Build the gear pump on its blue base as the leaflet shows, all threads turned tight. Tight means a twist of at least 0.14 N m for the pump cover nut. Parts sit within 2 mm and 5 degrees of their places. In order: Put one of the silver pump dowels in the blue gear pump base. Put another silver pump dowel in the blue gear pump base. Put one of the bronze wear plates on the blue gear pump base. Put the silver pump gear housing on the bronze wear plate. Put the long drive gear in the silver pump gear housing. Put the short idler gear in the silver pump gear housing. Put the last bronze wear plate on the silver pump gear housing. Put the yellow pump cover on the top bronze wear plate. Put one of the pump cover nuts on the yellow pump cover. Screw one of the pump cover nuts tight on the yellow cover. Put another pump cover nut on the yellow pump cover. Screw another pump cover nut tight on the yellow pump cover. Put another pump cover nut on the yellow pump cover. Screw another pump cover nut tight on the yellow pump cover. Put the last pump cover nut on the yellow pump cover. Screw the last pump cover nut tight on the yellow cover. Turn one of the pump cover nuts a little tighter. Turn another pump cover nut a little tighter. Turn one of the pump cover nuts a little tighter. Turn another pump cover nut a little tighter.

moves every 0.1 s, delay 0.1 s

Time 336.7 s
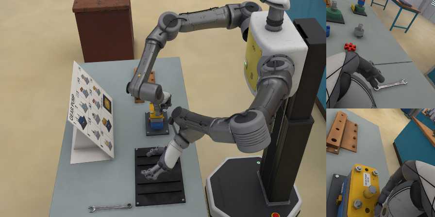C541 R491794576500600500541500591000t518540622i519562624m507547579r489544570e504710624 L479783490422559523513479597068t512491634i526407635m507407635r489456571e562699449

Rt502520491i503481489m500500496r500500497
Rt503527487i505476485r500500497
Rt503526487m500500497r500500497
R500501502t503525487m500500497r500500497
Rt503525487m500500497r500500497
R501501502500502500500t503526487m500500497r500500497
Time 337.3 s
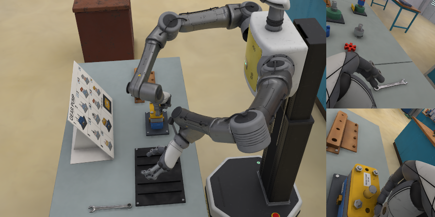C541 R491794577500600500541500591000t518541622i520561624m507547574r489544566e504710625 L479783490422559523513479597068t512491634i526407635m507407635r489456571e562699449

R501501501500511500500t503526487m500500497r500501497
R500501501500522500500t503526487m500500497r500501497
R500501501500528500500t503526487m500500497r500501497
R501501502500529500500t503526487m500500497r500501498
R501501502500529500500t503526487m500501498
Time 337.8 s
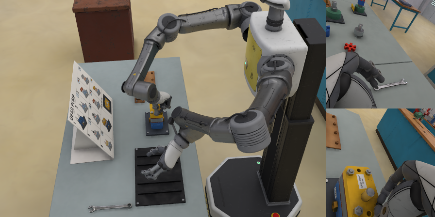C541 R491794576500600500573500568000t518540623i520561624m507548569r489545561e503714628 L479783490422559523513479597068t512491634i526407635m507407635r489456571e562699449

R500502501500530500500t503526487m500501498r500501499
R500502501499530500500t504526487
R501502501499528500500t504526487
R501502501500518499500t504526487
R501502501500508499500t504527487
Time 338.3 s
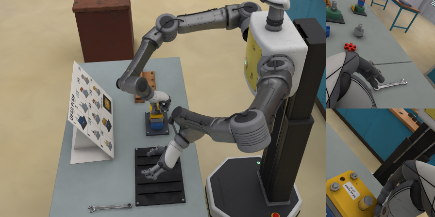C541 R491794576500600501594500534000t518540623i520561624m507548567r489546560e501718636 L479783490422559523513479597068t512491634i526407635m507407635r489456571e562699449

R501502501t504527487
Rt504527487
Rt503521491i503482490
Rt501507498i501493497
Rt500499500i500501500
R501502501
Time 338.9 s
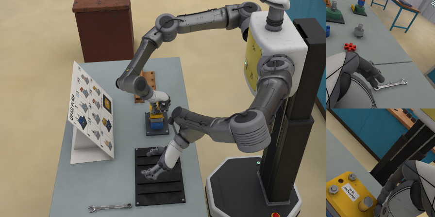C541 R491794577500600500595500533000t518539623i520562624m507548567r489546560e501719636 L479783490422559523513479597068t512491634i526407635m507407635r489456571e562699449

Rt500499500i500501500
Rt500499500i500501500
Rt499497500i499503500m500499503r500499502
Rt499494500i498506500m500499506r500499505
Rt499495500m500498508r500499506
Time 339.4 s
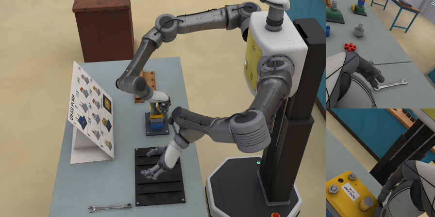C541 R491795576500600501595500532005t517535622i519566624m507547571r489545562e501719636 L479783490422559523513479597068t512491634i526407635m507407635r489456571e562699449

Rm500499508r500499506
R501498501m500500506r500499505
R501492502r500499504
R501486502499499500500i500499500m500501502r500499503
R501482502499496500500t500501500
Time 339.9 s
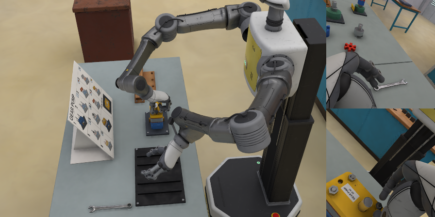C541 R491791577500600500594500533010t517532622i518569624m507547579r489543571e501717637 L479783490422559523513479597068t512491634i526407635m507407635r489456571e562699449

R502482504500492500500
R502488508501481500500
R501495511500470500500
R501499514500460500500
R501499516500454500500
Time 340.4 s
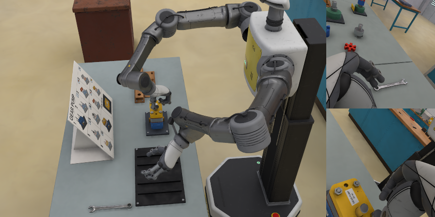C541 R491788581500600499568500573009t517533622i518569624m507547580r489543571e502711635 L479783490422559523513479597068t512491634i526407635m507407635r489456571e562699449

R501499517501451501500e503478494
R502499518501451501500e503474497
R502499518501451500500
R501499517501451500500
R501498517500451500500
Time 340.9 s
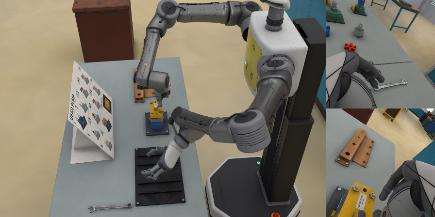C541 R491788589500600500488500599009t517533622i518569624m507547580r489543571e503698636 L479783490422559523513479597068t512491634i526407635m507407635r489456571e562699449

R501498517500452500500
R501499515500458500500
R501499512500465501500
R502500509500475501500
R502501507500484500500
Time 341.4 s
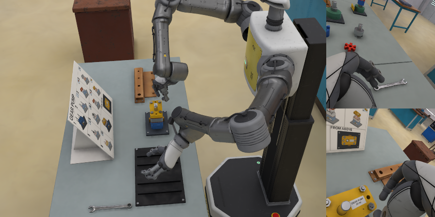C541 R492788595500600499433500574009t517533622i518569624m507547580r489543571e504688645 L479783490422559523513479597068t512491634i526407635m507407635r489456571e562699449

R501501504500492500500
hold
hold
hold
R497507499
R494514497
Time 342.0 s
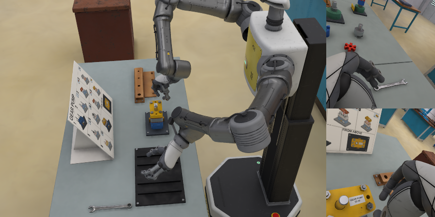C541 R491789596500600500428500569009t517533622i518569624m507547580r489543571e504688646 L479783490422559523513479597068t512491634i526407635m507407635r489456571e562699449

R495517498
R499514500t500502500i500498500
R501508501t501505500i501495500
Rt501505500i501495500
R501501501500500500500t501505500i500495500
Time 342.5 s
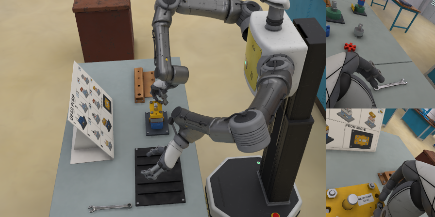C541 R490795595500600500428500570003t517537623i519565624m507547580r489543571e503693644 L479783490422559523513479597068t512491634i526407635m507407635r489456571e562699449

Rt501505500i500495500
Rt501505500i500495500
Rt501506500i501495500
R501502501t500501500i500499500
Rt501511496i502490495m499499498r500500499
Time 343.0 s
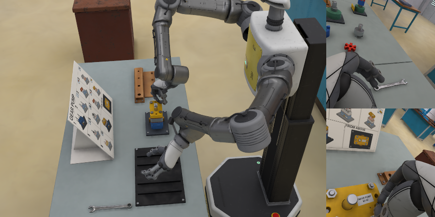C541 R490794595500600500428500570000t518540623i519562624m507548580r489543571e503692644 L479783490422559523513479597068t512491634i526407635m507407635r489456571e562699449

Rt502520491i503481489m499500496r500500497
Rt503527487i505475484
Rt503526487i504476485m500500497r500500497
Rt503526487m500500497r500500497
Rt503525487m500500497r500500497
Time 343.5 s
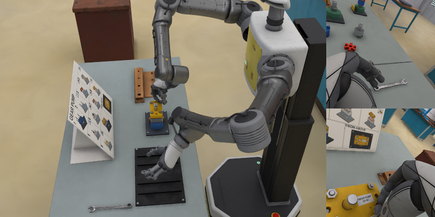C541 R490794595500600500428500570000t518541623i520558622m507548575r489543566e503692644 L479783490422559523513479597068t512491634i526407635m507407635r489456571e562699449

R502503500500502500500t503526486i504479488m500500497r500500497
R502503500500514500500t503526486m500500497r500501497
R502503500500526500500t503527486m500500497r500501497
R502503500500533499500t503527485m500500497r500501497
R502503500500534499500t503527486m500500497r500501498
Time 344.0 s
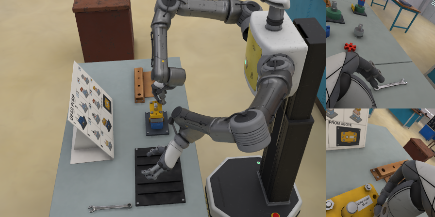C541 R490794595500600500458500591000t518540623i520558622m507548570r489544562e502696642 L479783490422559523513479597068t512491634i526407635m507407635r489456571e562699449

R502504500500534500500t503527485m500501497
R502504500500535500500t503527485r500502499e499517493
R502504500500535500500t503527485e498519497
R502504500500535500500t503527485e498519499
R502504501500535500500t504527485i504479487
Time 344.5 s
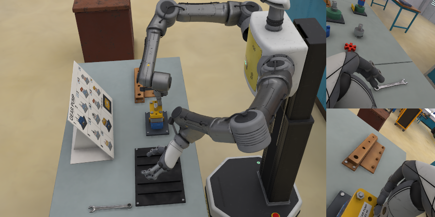C541 R490794595500600500511500599000t518540623i520558623m507549568r489547560e501704640 L479783490422559523513479597068t512491634i526407635m507407635r489456571e562699449

R502504501500532500500t504527485
R502504501499521499500t504527485i504479486
R503504500499509500500t504528485
R503504500500503500500t504528485
Rt504528485i504479487
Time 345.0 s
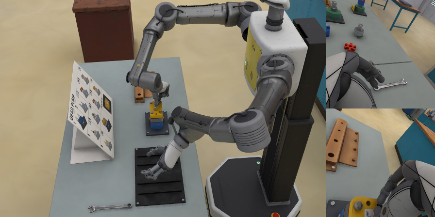C541 R489794595499600500541500591000t518539624i520558622m507549568r489547560e501707642 L479783490422559523513479597068t512491634i526407635m507407635r489456571e562699449

Rt504529485
Rt503522490i503484491
Rt501508497i501494497
Rt500500499i501500500
Rt500499500i501501501
Ri500501501
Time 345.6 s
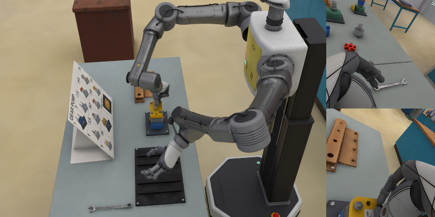C541 R489794595499600500541500591000t517537623i521558621m507549567r489547560e501708642 L479783490422559523513479597068t512491634i526407635m507407635r489456571e562699449

Rt500499500i499502501
Rt500497500i499505501
Rt499493499i498510502m500499504r500499503
Rt499495499i497510503m500498507r500499506
Ri498505502m500498508r500499506
R502499500i499502501m500500507r500499506
